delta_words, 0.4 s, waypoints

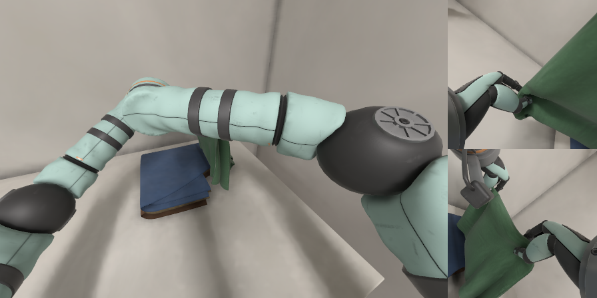R -34 190 384, 28 89 35, 43 -44 79, 1, tips 15 36 102, 17 50 105, 7 49 104. L -111 191 552, 29 78 55, -48 62 -62, 0, tips 18 -36 102, 18 -51 106, 1 -44 105. Base. Head 0 12. Camera 398, 0 54 84, 100 0 0

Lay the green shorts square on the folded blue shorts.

R left 70 down 54 near 33 ccw 3 tipleft 9 close 1t504532479i499473485m498488494 L left 70 down 55 near 32 tipaway 3 ccw 2 tipleft 2t501466477i498531483m504512493 B500500500
